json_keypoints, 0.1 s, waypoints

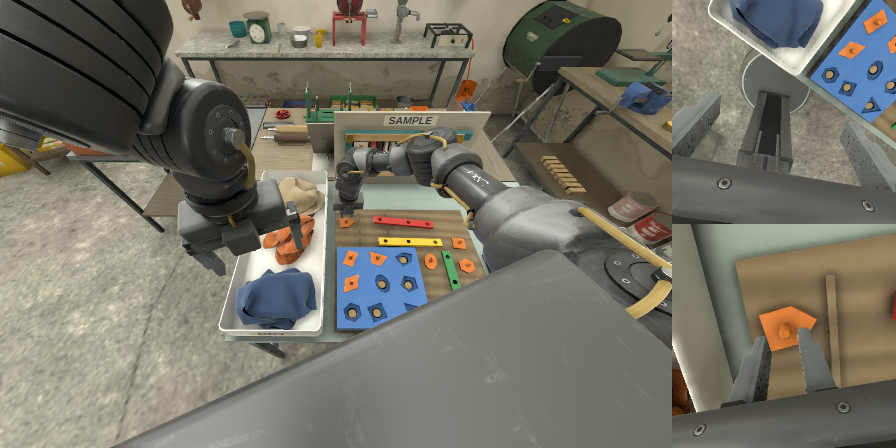R 623 -278 77, 16 -6 -98, -31 -95 1, 26. L 316 19 480, 0 0 -100, 0 -100 0, 110. Camera 117 -28 789, 54 -22 -81, -38 -93 0
{"right": {"points": [603.9, -271.5, 195.0, 630.5, -256.6, 76.7, 616.4, -300.3, 77.0]}, "left": {"points": [316.1, 19.2, 600.3, 316.2, -45.7, 480.3, 316.1, 84.3, 480.4]}}

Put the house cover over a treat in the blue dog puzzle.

{"right": {"points": [603.9, -271.4, 157.0, 630.6, -256.6, 38.7, 616.4, -300.3, 39.0]}, "left": {"points": [315.9, 19.4, 600.0, 316.1, -45.6, 480.0, 315.8, 84.4, 480.0]}}
